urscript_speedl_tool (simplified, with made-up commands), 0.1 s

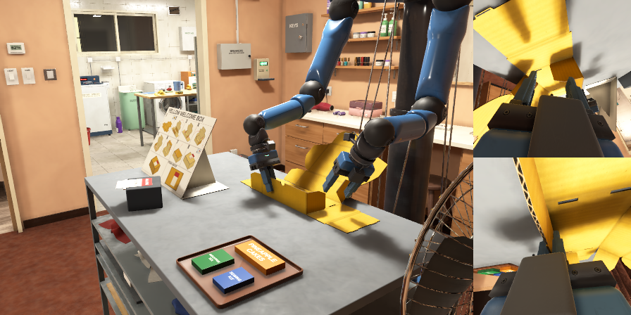R 107 437 1200, 24 90 -36, 85 -1 53, 7. L 286 390 1043, -33 84 42, -94 -32 -11, 60. Base. Camera 1316, -1 26 96, 100 3 0

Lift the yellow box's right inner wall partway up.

right: speedl(in_tool([0.000, 0.000, 0.000, 0.00, 0.00, 0.00]), a=5)
right: rq_move(255)
left: speedl(in_tool([0.131, -0.058, -0.013, 0.29, 0.17, 1.34]), a=5)
left: rq_move(93)
set_base([0.000, 0.000, 0.00])
